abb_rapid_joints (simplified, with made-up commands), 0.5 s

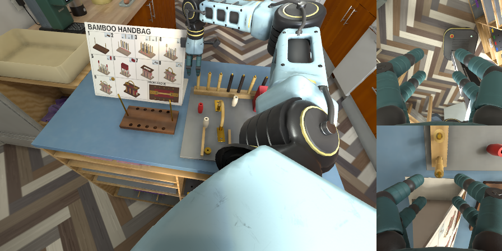R joints 117 75 -125 75 -81 83 54, 463 -540 141, 0 0 -100, -55 84 0, 39, tips 19 -28 131, 19 28 131, -19 27 131, -19 -28 131. L joints 155 67 -118 117 -55 109 -41, 343 279 370, 0 0 -100, 0 -100 0, 40, tips 19 28 131, 19 -28 131, -19 -28 131, -19 28 131. Torso joints 759. Base. Head -51 54. Camera 99 -57 569, 37 -45 -81, -77 -63 0
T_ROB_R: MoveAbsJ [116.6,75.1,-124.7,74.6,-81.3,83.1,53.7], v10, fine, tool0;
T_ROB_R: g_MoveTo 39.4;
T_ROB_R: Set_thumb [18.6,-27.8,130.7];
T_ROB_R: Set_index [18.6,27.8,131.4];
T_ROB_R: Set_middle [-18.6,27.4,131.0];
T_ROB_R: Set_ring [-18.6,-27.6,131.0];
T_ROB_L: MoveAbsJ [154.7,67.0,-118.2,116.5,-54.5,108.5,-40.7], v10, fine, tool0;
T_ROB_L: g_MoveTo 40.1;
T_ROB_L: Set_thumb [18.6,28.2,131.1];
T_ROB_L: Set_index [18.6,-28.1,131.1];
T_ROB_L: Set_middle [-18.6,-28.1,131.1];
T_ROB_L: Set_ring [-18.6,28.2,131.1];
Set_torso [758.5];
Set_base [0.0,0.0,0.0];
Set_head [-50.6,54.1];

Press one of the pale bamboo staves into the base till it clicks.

T_ROB_R: MoveAbsJ [113.2,75.2,-125.3,74.6,-80.9,79.1,53.5], v60, fine, tool0;
T_ROB_R: g_MoveTo 7.3;
T_ROB_R: Set_thumb [18.6,-12.5,130.8];
T_ROB_R: Set_index [18.6,10.6,131.4];
T_ROB_R: Set_middle [-18.6,11.2,131.2];
T_ROB_R: Set_ring [-18.6,-11.5,131.1];
T_ROB_L: g_MoveTo 40.2;
T_ROB_L: Set_thumb [18.6,27.6,131.3];
T_ROB_L: Set_index [18.6,-27.6,131.6];
T_ROB_L: Set_middle [-18.6,-27.6,131.6];
T_ROB_L: Set_ring [-18.6,27.6,131.5];
Set_base [0.1,0.0,0.0];
